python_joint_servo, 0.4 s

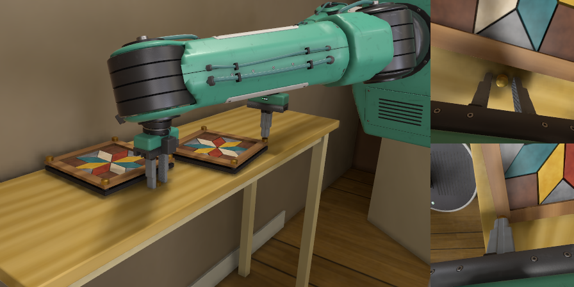R joints 93 21 -109 114 86 -73 -8, 453 -19 920, 0 0 -100, 98 20 0, 0. L joints 75 68 -93 112 -102 76 55, 500 368 874, 0 0 -100, 16 -99 0, 32. Torso joints 664. Base. Camera -171 976 1280, 60 -73 -33, -76 -64 4
right.servo_j([1.629, 0.361, -1.894, 1.991, 1.492, -1.275, -0.144])
right.gripper.move(0.000)
left.servo_j([1.302, 1.181, -1.629, 1.959, -1.787, 1.326, 0.964])
left.gripper.move(0.032)
torso.move(0.664)
base.move(0.000, 0.000, 0.000)

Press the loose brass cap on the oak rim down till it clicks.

right.servo_j([1.613, 0.354, -1.917, 1.977, 1.471, -1.255, -0.136])
left.servo_j([1.299, 1.178, -1.631, 1.955, -1.790, 1.321, 0.963])
torso.move(0.666)
